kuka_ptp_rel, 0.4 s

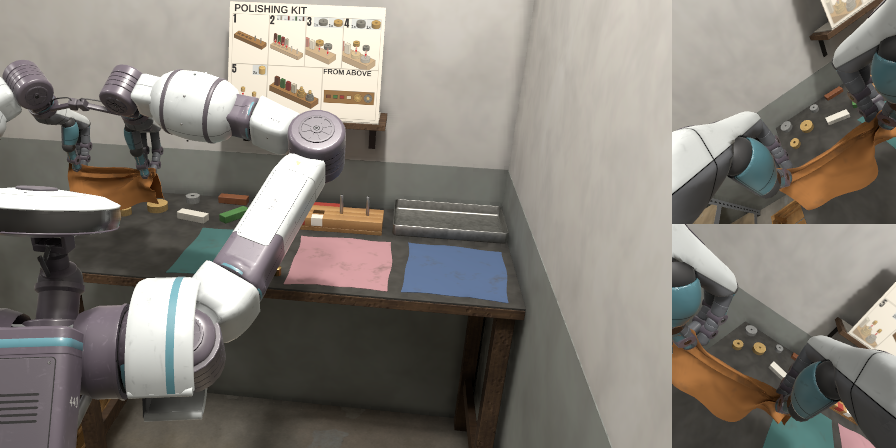R joints -14 147 86 104 83 -92 81, 772 -43 1033, 1 0 -100, 98 -21 1, 0, tips 20 45 154, 26 64 155, 6 64 154. L joints 147 43 -71 101 78 -90 45, 811 129 1033, 1 0 -100, -98 21 -1, 0, tips 21 -50 152, 29 -68 155, 6 -72 153. Torso joints 154. Base. Camera -729 -361 1582, 90 -9 -43, -9 -100 3

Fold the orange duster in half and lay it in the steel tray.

R: PTP_REL {A1 -3.92, A2 -0.11, A3 3.75, A4 -0.03, A5 -2.47, A6 -2.43, A7 -0.43}
L: PTP_REL {A1 -0.47, A2 -0.08, A3 -0.60, A4 -0.61, A5 0.32, A6 0.49, A7 -0.35}
L: GRIP(0.2)
SET_torso({t1 7.0})
